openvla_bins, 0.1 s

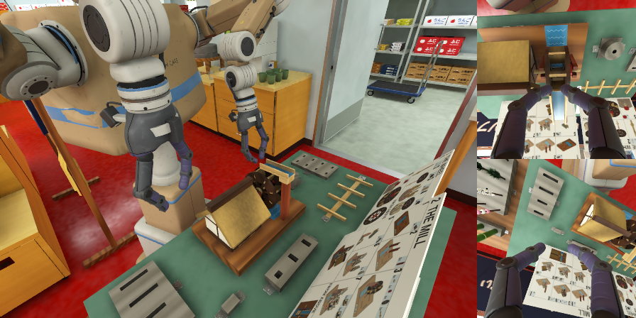R -106 54 379, 5 83 55, 40 -53 75, 36, tips 0 -26 146, 0 26 147. L 58 -6 705, 22 90 37, 71 -41 57, 13, tips 0 15 146, 0 -15 146. Base. Camera 597, -4 -83 -55

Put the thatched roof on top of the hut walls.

126 127 124 128 128 128 73 128 128 128 128 128 128 128 128 128 128 128 128 26 128 128 128 128 128 128 128 128 128
